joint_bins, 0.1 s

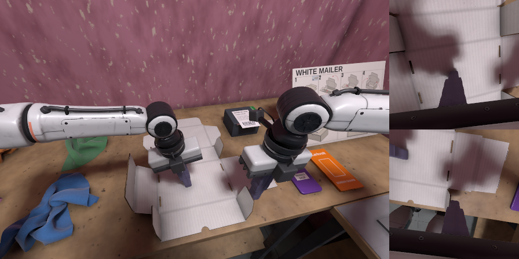R joints 99 54 -98 128 95 -84 66, 352 -188 70, 0 5 -100, 11 -99 -5, 0. L joints 92 18 -102 96 92 -68 84, 438 -16 15, 3 -19 -98, 11 -98 19, 0. Torso joints 294. Base. Head -6 40. Camera 154 -9 473, 76 -8 -65, -11 -99 0

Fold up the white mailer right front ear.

123 126 129 128 128 138 129 1 128 128 128 128 128 128 128 0 128 128 128 128 128 128
